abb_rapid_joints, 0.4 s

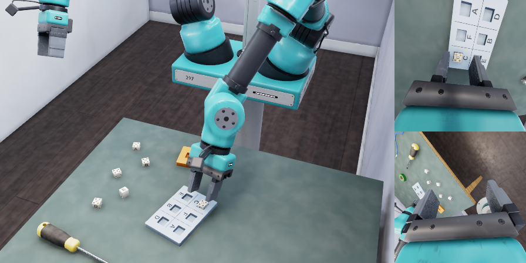R joints 2 16 113 -31 23 -126, 618 -354 249, 50 9 -86, -47 -81 -36, 94. L joints -8 48 101 -67 18 -126, 750 141 56, 41 -9 -91, -21 -98 0, 40. Camera 1419 416 778, -73 -32 -61, -40 92 0
T_ROB_R: MoveAbsJ [1.6,16.2,113.1,-31.2,22.6,-126.5], vmax, fine, tool0;
T_ROB_R: g_MoveTo 94.0;
T_ROB_L: MoveAbsJ [-7.9,48.1,101.3,-66.5,18.0,-126.3], vmax, fine, tool0;
T_ROB_L: g_MoveTo 39.8;

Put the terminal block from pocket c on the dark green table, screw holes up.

T_ROB_L: MoveAbsJ [-6.5,50.6,99.7,-71.5,16.5,-122.4], vmax, fine, tool0;
